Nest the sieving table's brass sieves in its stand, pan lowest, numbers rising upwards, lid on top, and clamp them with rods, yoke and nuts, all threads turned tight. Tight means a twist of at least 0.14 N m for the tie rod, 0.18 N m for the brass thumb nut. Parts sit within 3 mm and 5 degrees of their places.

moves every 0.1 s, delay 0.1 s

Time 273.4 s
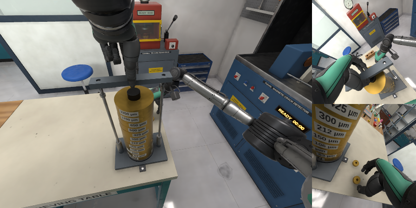C543 R497609357500600500400500499043t514518624i524576625m507576625r490540566l479539560e579569299 L489540318501600500519500402022t515473624i524436625m506436625r490457556l478458550e411509276

L500508500
L500506501
L499504501
L498502500
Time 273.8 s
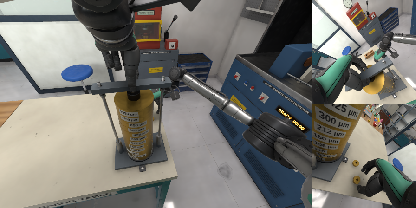C543 R497609357500600500400500499043t514518624i524576625m507576625r490540566l479539560e579569299 L488544318501600500519500402022t515473624i524436625m506436625r490457556l478458550e410511276

L499501499
L500501498
L501501497
L502500499
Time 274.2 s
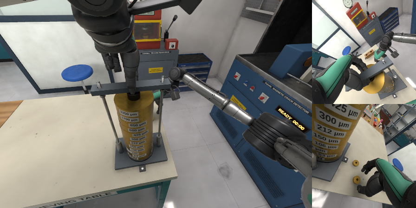C543 R497609357500600500400500499043t514518624i524576625m507576625r490540566l479539560e579569299 L488544318501600500520500402022t515473624i524436625m506436625r490457556l478458550e410512276

L503500500
L502500501
L501500502
L499500502
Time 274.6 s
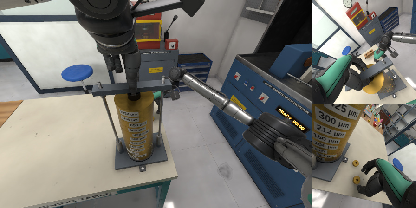C543 R497609357500600500400500499043t514518624i524576625m507576625r490540566l479539560e579569299 L489545318501600500520500402022t514473624i524436625m506436625r490457556l478458550e411512276

L499500501
L499502500
L500503499
L500503499
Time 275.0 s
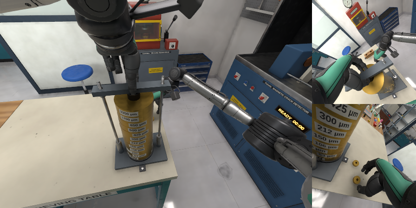C543 R497609357500600500400500499043t514518624i524576625m507576625r490540566l479539560e578569299 L488546318501600500520500402022t515473624i524436625m506436625r490457556l478458550e410513276

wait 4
L500499500
hold
hold
hold
L500500500t502482495i499508497m500509496
Lt500497500i500501500m500502500
Lt500501500i500499500m500499500
Lt500501500i500498500m500498500
